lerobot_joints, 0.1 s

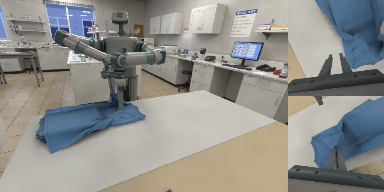R joints 101 11 -115 125 -126 62 -56, 509 76 159, 39 28 -88, 11 -96 -25, 6. L joints 87 27 -87 64 -93 91 -25, 759 227 186, 0 0 -100, -88 -47 0, 30. Torso joints 749. Base. Camera 1466 484 555, -91 -15 -38, -18 98 4
{"right_j1.pos": 101.1, "right_j2.pos": 10.7, "right_j3.pos": -114.9, "right_j4.pos": 124.9, "right_j5.pos": -125.9, "right_j6.pos": 62.2, "right_j7.pos": -56.4, "right_grip.pos": 5, "left_j1.pos": 87.1, "left_j2.pos": 26.8, "left_j3.pos": -86.7, "left_j4.pos": 64.3, "left_j5.pos": -93.4, "left_j6.pos": 90.7, "left_j7.pos": -24.8, "left_grip.pos": 24, "t1.pos": 748.7, "forward.pos": 0.0, "left.pos": 0.0, "turn_left.pos": 0.0}

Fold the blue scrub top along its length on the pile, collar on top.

{"right_j1.pos": 101.5, "right_j2.pos": 8.0, "right_j3.pos": -114.9, "right_j4.pos": 117.2, "right_j5.pos": -120.4, "right_j6.pos": 59.7, "right_j7.pos": -62.3, "right_grip.pos": 6, "left_j1.pos": 87.1, "left_j2.pos": 26.9, "left_j3.pos": -86.7, "left_j4.pos": 64.3, "left_j5.pos": -93.4, "left_j6.pos": 90.7, "left_j7.pos": -24.8, "left_grip.pos": 24, "t1.pos": 748.7, "forward.pos": -0.1, "left.pos": 0.2, "turn_left.pos": 0.0}
